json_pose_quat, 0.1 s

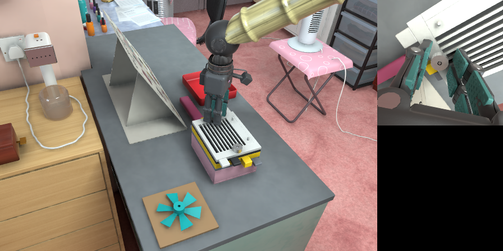R 785 -189 120, 0 1 -100, -36 93 1, 35. Base. Camera 331 394 705, 52 -55 -65, -71 -70 2
{"arm": {"position": [0.785, -0.189, 0.120], "rotation": [0.002, -0.184, 0.983, 0.004], "gripper": 0.035}, "base": [0.000, 0.000, 0.000]}

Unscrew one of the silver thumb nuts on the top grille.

{"arm": {"rotation": [0.003, 0.069, 0.998, 0.003]}}
